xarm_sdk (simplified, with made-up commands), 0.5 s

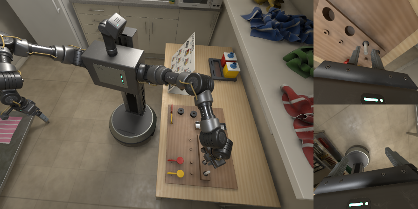R 511 -300 153, 0 0 -100, 0 -100 0, 110. L 452 695 100, 0 0 -100, 78 63 0, 33. Base. Camera 728 470 949, -53 -14 -84, -28 96 2
right.set_servo_cartesian([510.7, -300.3, 153.2, -180.0, 0.0, 0.0])
right.set_gripper_position(850)
left.set_servo_cartesian([452.3, 695.5, 100.5, -179.9, -0.3, 129.1])
left.set_gripper_position(253)
base.move(0.0, 0.0, 0.0)

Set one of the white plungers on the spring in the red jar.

right.set_servo_cartesian([510.7, -300.1, 153.3, -180.0, 0.0, 0.0])
left.set_servo_cartesian([452.7, 695.1, 75.8, -180.2, 0.1, 129.0])
base.move(0.1, 0.0, 0.0)
